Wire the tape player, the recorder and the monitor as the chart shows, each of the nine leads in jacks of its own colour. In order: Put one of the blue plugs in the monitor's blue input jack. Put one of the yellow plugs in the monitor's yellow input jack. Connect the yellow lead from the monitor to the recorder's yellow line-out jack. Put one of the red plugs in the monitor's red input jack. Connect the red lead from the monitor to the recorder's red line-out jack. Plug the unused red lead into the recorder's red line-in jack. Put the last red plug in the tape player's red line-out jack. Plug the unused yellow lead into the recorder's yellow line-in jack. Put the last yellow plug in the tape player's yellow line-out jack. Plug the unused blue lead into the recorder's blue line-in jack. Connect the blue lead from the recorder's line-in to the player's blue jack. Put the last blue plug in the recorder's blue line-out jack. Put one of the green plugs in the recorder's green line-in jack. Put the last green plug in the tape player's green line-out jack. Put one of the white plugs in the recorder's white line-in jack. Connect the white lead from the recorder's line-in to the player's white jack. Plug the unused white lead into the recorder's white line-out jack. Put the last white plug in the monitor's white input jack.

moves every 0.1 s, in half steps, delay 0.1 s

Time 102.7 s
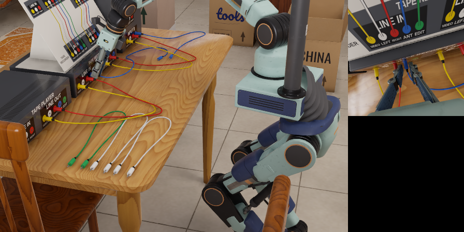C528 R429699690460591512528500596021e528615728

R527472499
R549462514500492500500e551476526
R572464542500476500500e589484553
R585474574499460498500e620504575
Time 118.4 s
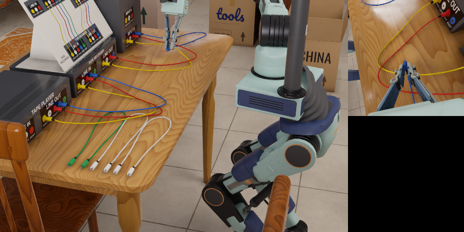C528 R491694752481591463411501546011e588643757

R441474464501570502500e515466494
R436490463499572503500e508466493
R437498464499570503500e498460492
R437504469499570503500e487450489
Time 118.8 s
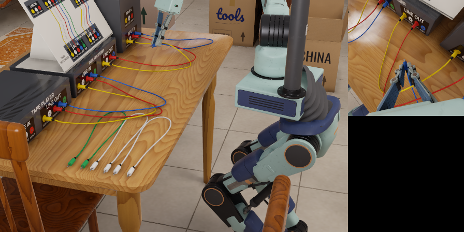C528 R478691745466591478446500584011e589634756

R433508471499572503500e472442486
R429512475499570503500e452442483
R428516481501568502500e433440478
R425520489501564502500e417448475
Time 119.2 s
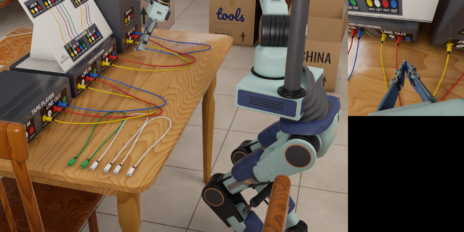C528 R463693739459591498496500600011e578621752

R426524498501558502500e410464474
R437524506501542502500e423486481
R452520508501524502500
R473510508501510502500
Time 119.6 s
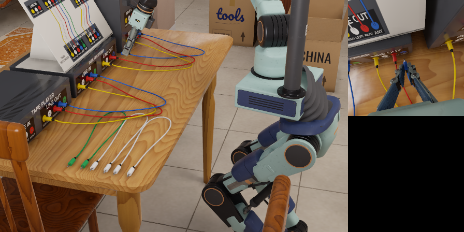C528 R450698740460591511527500596011e562617748

R486504503
R495500503
hold
hold
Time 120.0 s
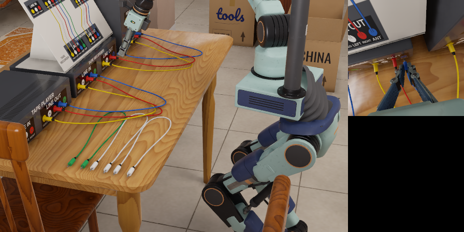C528 R448699740459591512528500596011e561618748

hold
R494502501
R489502504499500498500
R486502503
R488500502
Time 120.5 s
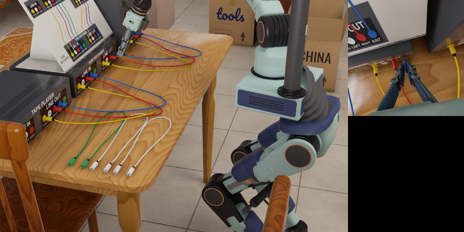C528 R447699741460591511528500596011e559618748

R490500503
R489500504
hold
hold
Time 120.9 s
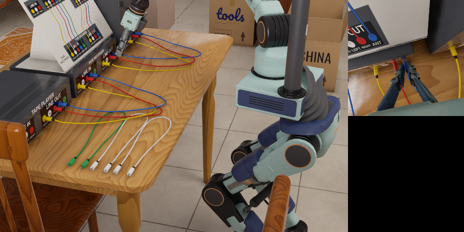C528 R445699741461591511528500596011e557619747

hold
R490500503
R484500504
R480500504
R476502506
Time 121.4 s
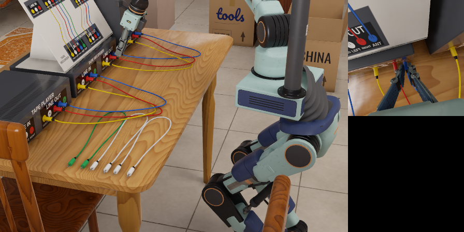C528 R444699741461592511528500596011e556619747

hold
hold
R490500503
R498500501
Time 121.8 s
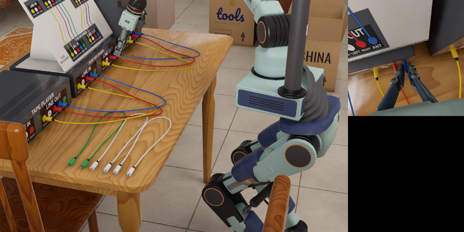C528 R444699742462592511528500596011e555619747

R500498500
R502498499e507506505
R503498498e505506504
Re503500501
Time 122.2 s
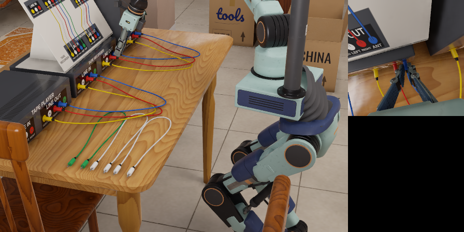C528 R444699742460591512528500596011e557620747

hold
hold
R502498499500500500510
hold
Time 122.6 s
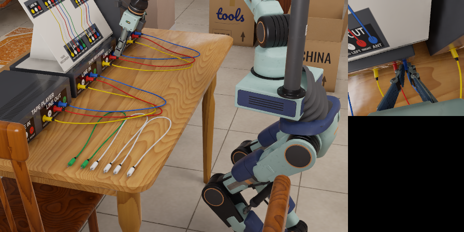C528 R444699742460591512528500596012e557620747

hold
hold
R510490494
R525470484
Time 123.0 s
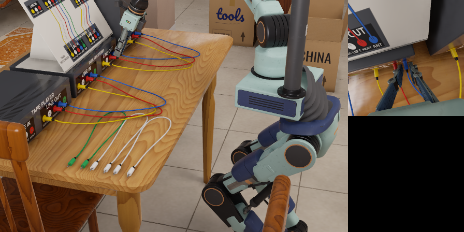C528 R445698741460591512528500596021e558619747

R529460457500496500500
R521462419500488500500e512470489
R509474389499482498500e492478486
R496488378499476498500e472484483
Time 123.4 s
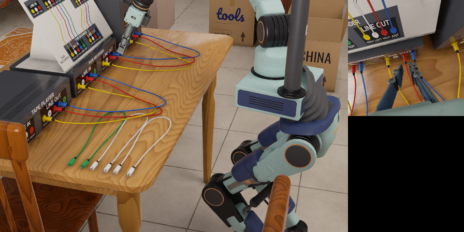C528 R449691728459591509522500597021e561613746

R486498373500472500500e458492482
R484500372500470500500e451500482
R485500374499470498500e448504481
R484500376497468499500e445508480
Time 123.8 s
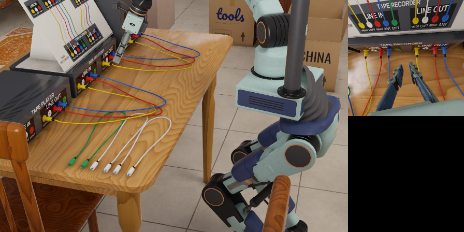C528 R446690698459591500499499600021e550611740

R485500374498466501500e443510477
R484500372498462501500e439512472
R483500375500462500500e437514469
R484502376500464500500e432518465
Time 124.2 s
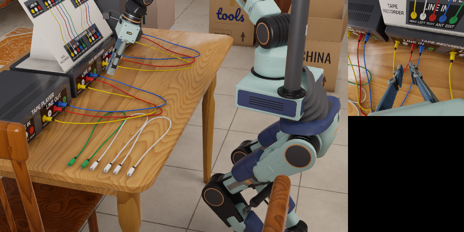C528 R443690671460591489472500596021e537613734

R485502374498462501500e432522460
R483500375498462501500e432524456
R484500376498462501500e432526448
R483500375498462501500e432526439
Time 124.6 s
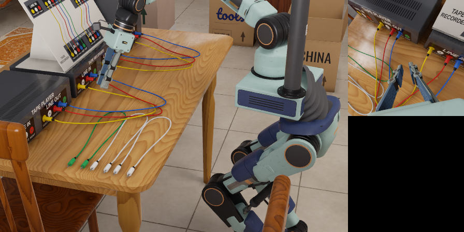C528 R439690643465591478446500584021e521618724

R483502375500462500500e433528434
R482500373500462500500e433530425
R484502372498462501500e436532419
R483500375498464501500e445532414
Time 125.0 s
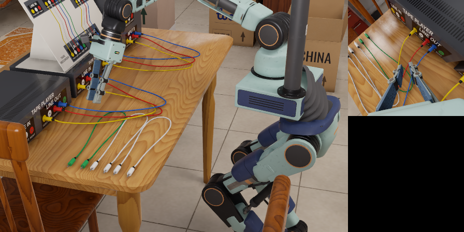C528 R435690616473591469425500566021e507624707

R483500375498468501500e449530405
R484500372498468501500e456530396
R484502372499470503500e463530388
R482504373499472503500e471532379
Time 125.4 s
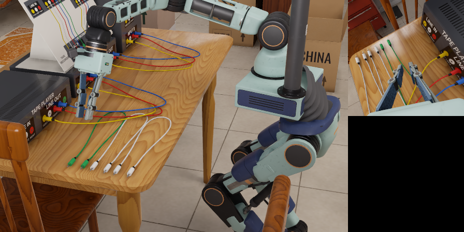C528 R431691588482591463411501545021e497631684

R484508376499476503500e481530376
R485516387499478503500e492530379
R489524410499484503500
R491526439498492501500
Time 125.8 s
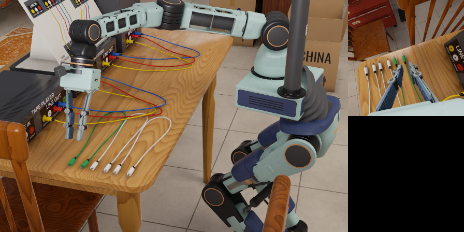C528 R428694564489591460404501529021e494638657

R494520464499498503500
R495512487499500503500
R497506499
hold
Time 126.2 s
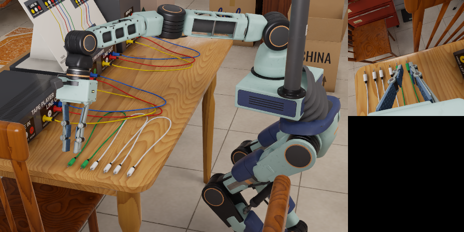C528 R428697559489591460404500528021e495640652

R500502500
hold
hold
hold
R497514504
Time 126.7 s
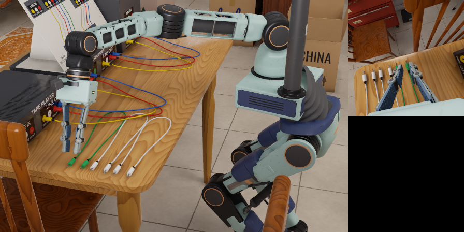C528 R428697559488591460404500528021e495640652

R497530506
R498536505
R501530502
R501524502
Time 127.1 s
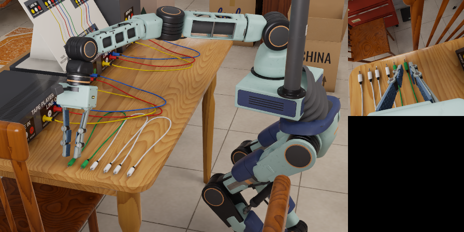C528 R427703560488591460404500528021e494643653

R500518500
R500508500
hold
hold
